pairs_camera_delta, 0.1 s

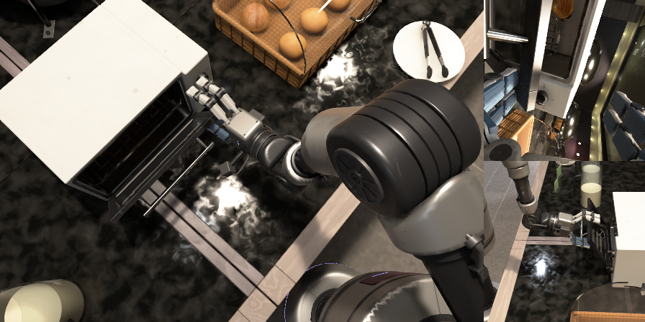R -82 -124 757, -72 -54 44, -21 -43 -88, 120. Camera 930, -1 -27 -96

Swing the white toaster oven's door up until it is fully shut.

position x=-24 y=-26 z=-12 rotation rx=+2.5 ry=-2.9 rz=+0.8 grip=-1
